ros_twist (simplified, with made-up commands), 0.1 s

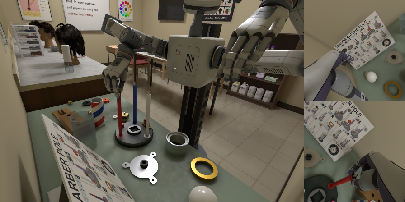R 592 -9 223, 1 2 -100, 98 18 1, 0, tips 6 38 124, 23 56 126, 7 45 69, -10 42 61, -22 41 56. L 520 360 383, 0 0 -100, -98 20 0, 96, tips 15 12 123, 21 -106 124, 4 -106 125, -13 -107 122, -28 -104 102. Base. Camera 932 446 470, -69 -58 -44, -66 75 5

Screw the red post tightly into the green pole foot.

right_twist: {linear: {x: 0.000, y: 0.000, z: 0.000}, angular: {x: 0.00, y: 0.00, z: 0.00}}
right_gripper: {position: 0.001}
right_thumb: {thumb_x: 0.000, thumb_y: 0.000, thumb_z: 0.000}
right_index: {index_x: 0.000, index_y: 0.000, index_z: 0.000}
right_middle: {middle_x: 0.000, middle_y: 0.000, middle_z: 0.000}
right_ring: {ring_x: 0.000, ring_y: 0.000, ring_z: 0.000}
right_little: {little_x: 0.000, little_y: 0.000, little_z: 0.000}
left_twist: {linear: {x: 0.000, y: 0.000, z: 0.000}, angular: {x: 0.00, y: 0.00, z: 0.00}}
left_gripper: {position: 0.096}
left_thumb: {thumb_x: 0.000, thumb_y: 0.000, thumb_z: 0.000}
left_index: {index_x: 0.000, index_y: 0.000, index_z: 0.000}
left_middle: {middle_x: 0.000, middle_y: 0.000, middle_z: 0.000}
left_ring: {ring_x: 0.000, ring_y: 0.000, ring_z: 0.000}
left_little: {little_x: 0.000, little_y: 0.000, little_z: 0.000}
cmd_vel: {linear: {x: 0.000, y: 0.000}, angular: {z: 0.00}}
